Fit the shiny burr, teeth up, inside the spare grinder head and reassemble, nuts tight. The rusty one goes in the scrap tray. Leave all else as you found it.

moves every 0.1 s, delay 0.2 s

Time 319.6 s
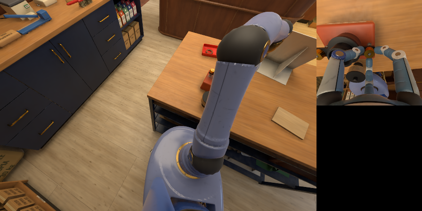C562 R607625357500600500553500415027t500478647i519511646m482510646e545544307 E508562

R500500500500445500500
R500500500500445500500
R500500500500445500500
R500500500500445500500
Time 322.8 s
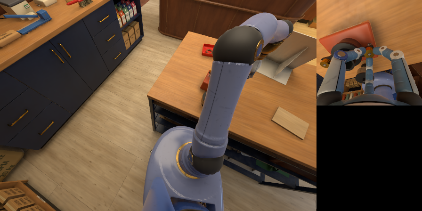C562 R606625357500600500511500401019t500483646i516509646m486509646e543546309 E508562

R500500500500533500500
R500499500500513500500
Rm514490492
hold
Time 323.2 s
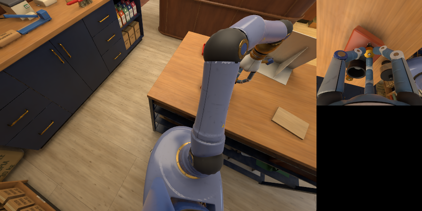C562 R606625357500600500451500413019t500483646i516509646m486509646e539549313 E508562

Rt500509496i489494494m510492494
R500499500500497500500t500503499i496498498m504498498
R500500500500494500500t500499500i501500500m500501500
R500500500500487500500t500499500i501500500m499501500
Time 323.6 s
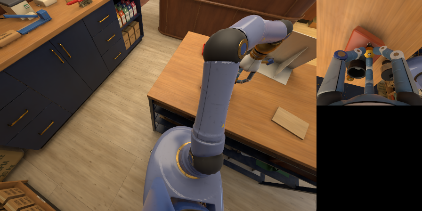C562 R606625357500600500451500413019t500482646i516509646m485509646e539549313 E508562

R500500500500477500500t500498500i502500500m499501500
R500500499500463500500t500498500i502500500m498501500
R500499499500451500500t500498500
R501499500500447500500m499501500
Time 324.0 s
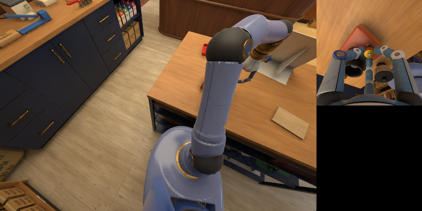C562 R606625357500600500476500403024t500480646i518510646m484510646e540548312 E508562

R501499500500446500500t500499500m498501500
R500500500501445500500t500499500i501501500m498501500
R500500500501445500500t500499500
R501499500500445500500t500499500
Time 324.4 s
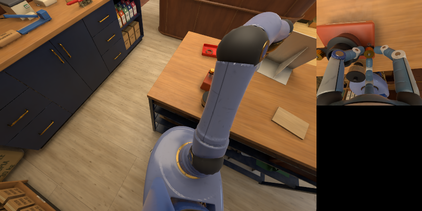C562 R607625357500600500561500420027t500478646i519510646m481511646e546544306 E508562

R501499500500445500500t500499500
R500500500500444500500
R500500499501445500500
R500499500501445500500m499500500
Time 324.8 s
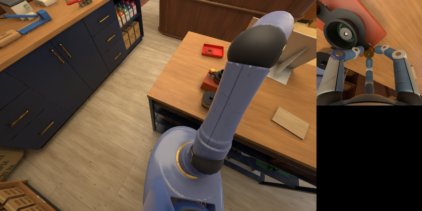C562 R607625357500600500600500490029t500477646i520511646m481511646e550542303 E508562

R501499500500445500500e506498496
R501500500500445500500
R500500500500448500500
R500499500500467500500
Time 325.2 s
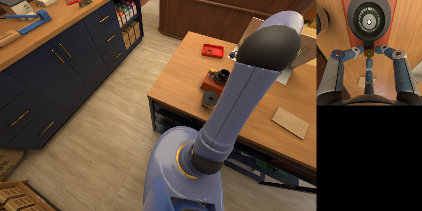C562 R607625357500600500575500566030t500477646i520511646m480511646e553541300 E508562

hold
hold
hold
R500500500500502500500t500502500i499499500m502499500
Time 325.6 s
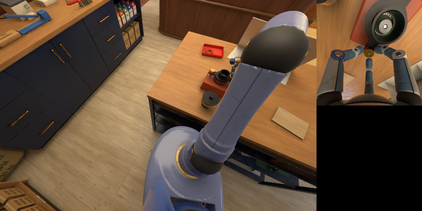C562 R607625357500600500553500585030t500477646i520511646m480511646e554541299 E508562

R500501500500503500500t500504500i497498500m504498500
R500501500500503500500t500504500
R500500500500504500500t500504500i497498500m504498500
R500499500500507500500t500499500i496498500m504498500
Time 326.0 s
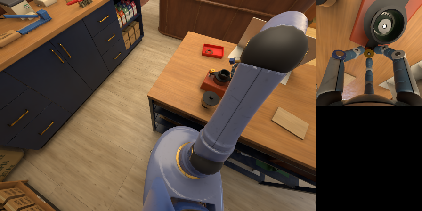C562 R607625357500600500555500583026t500479646i518510646m482510646e554541299 E508562

R500500500500513500500t500504498i496498498m504498498
R500500500500527500500t500512494i486492492m513492492
R500500500500541500500t500520490i478488486m521487486
R500500500500548500500t500521489i476487484m523486484
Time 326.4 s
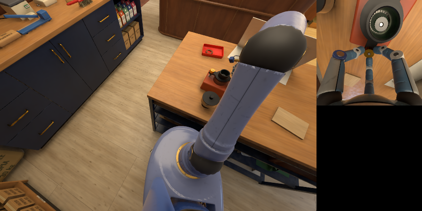C562 R607625357500600500573500569021t500481646i516509646m485509646e553541300 E508562

R500499500500549500500
R500499500500549500500i476488485
R500499501500549500500m521485485
R500499501500549500500
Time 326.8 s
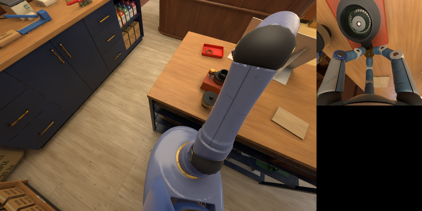C562 R607625357500600500600500503018t500482646i516508645m487509645e550542302 E508562

R500499501500548500500e489505509
R500499501500539500500
R500499501500530499500
R500499500500525499500
